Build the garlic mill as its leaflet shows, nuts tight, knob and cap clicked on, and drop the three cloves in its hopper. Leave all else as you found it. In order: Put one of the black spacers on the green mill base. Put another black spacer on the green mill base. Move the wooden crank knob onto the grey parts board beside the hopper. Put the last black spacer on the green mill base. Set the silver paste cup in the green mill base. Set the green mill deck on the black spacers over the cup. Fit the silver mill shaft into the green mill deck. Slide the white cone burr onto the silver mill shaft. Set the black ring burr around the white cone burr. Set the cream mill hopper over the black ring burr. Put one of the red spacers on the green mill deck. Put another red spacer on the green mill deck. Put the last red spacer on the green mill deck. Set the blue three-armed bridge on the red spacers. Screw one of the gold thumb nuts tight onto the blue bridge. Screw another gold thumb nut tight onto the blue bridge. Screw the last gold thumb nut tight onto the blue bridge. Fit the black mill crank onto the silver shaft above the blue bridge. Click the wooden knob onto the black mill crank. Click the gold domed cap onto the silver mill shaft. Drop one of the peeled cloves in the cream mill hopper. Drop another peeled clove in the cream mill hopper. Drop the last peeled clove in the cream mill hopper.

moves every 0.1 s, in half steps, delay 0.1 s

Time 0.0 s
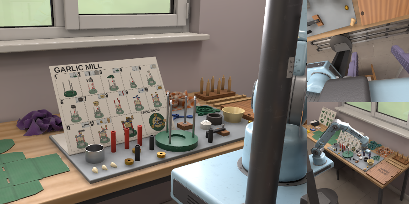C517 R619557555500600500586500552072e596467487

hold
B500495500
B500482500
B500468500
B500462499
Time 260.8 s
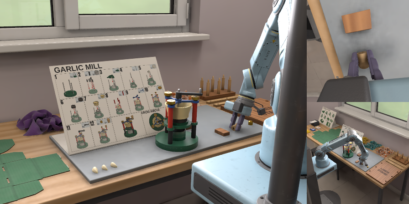C517 R580615553472594480443500582020e606497525

hold
R500478500
R500454500502506498500
R498434500506526490500
R496430499510546481500
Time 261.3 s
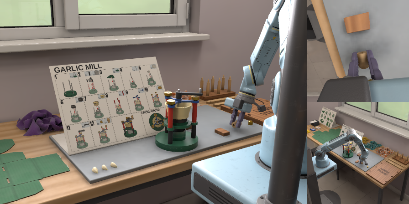C517 R580611553472594481445500583019e606493522

R488434492509556475500e417420449
R482446485507558474500e399432453
R480456482504558472500
R481462480502558471500
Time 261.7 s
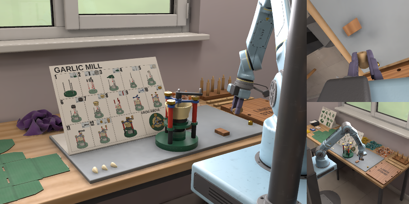C517 R578597552483599496480501598019e591477512

R481466478498556472500e404472462
R479466478494554475500
R480466476492556473500
R476464475490560474500
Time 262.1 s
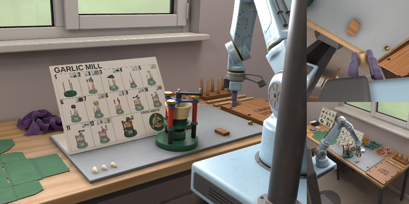C517 R574589547502600498523501597019e570470503

R476464473486558474500
R477462472482558475500
R475462471481560478500
R473462471479560480500
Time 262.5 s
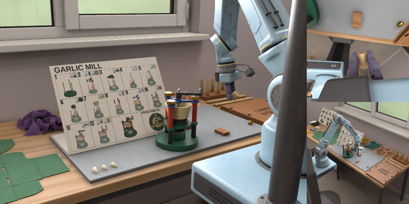C517 R568581541517597485563501578019e553469496

R473462471476560483500
R471462472475560487500
R471462470473560490500
R469462470472560494500
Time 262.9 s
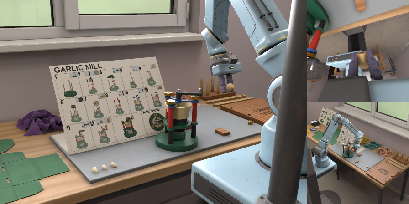C517 R562572535517591462591501542019e547471495

R467462470471560496500
R469460472471560498500
R468460474472558502500
R466458475471560506500e517496502
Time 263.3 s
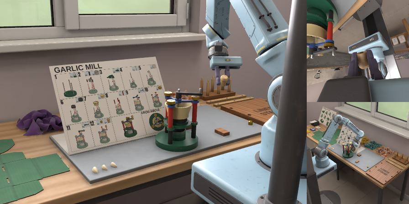C517 R556564528498580440600501498019e548471496

R464458475472560510500e518492498
R464460475474560512500
R465464479475560516500
R465468481477560517500
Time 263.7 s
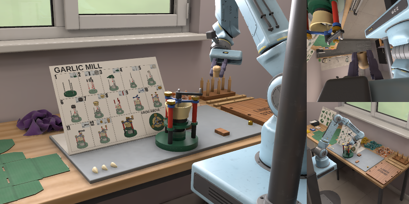C517 R548555523465566434589501454019e552469495

R470484486480560519500
R475506489482560520500
R481536498484558522500
R488560503488552521500e489540552
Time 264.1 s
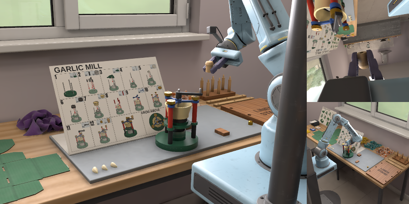C517 R541551519429549449559502420019e555467494

R495560503493536514500
R498546500499516506500
R500526498500504502500
hold
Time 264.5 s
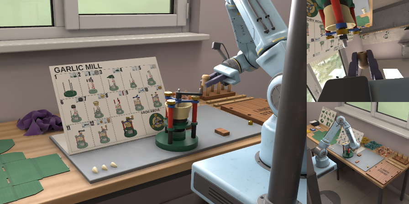C517 R539563520413538468535502406019e554475503

hold
hold
hold
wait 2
R495502515500498500500
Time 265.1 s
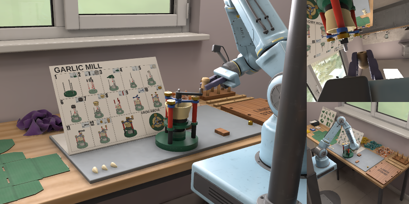C517 R539564520413538468535502406019e553476504

R492502530
R489506535500498498500
R490508531
R492512520
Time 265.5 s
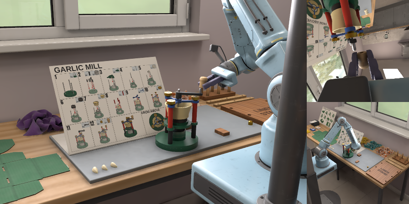C517 R538564525414538467536501407019e552478506

R498514509
R500514500
R500514498
R498512500
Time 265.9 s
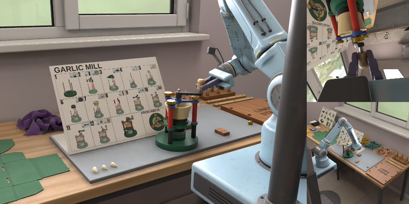C517 R537567527414538467536501407019e552481508

R500510500
R500506500
hold
hold
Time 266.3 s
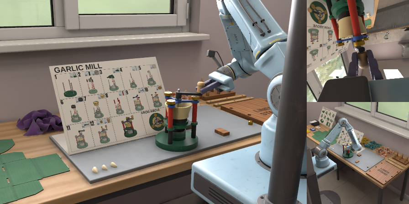C517 R537569527414538467536501407019e551482510

R500506500
R500512500
R498512500
R498512498
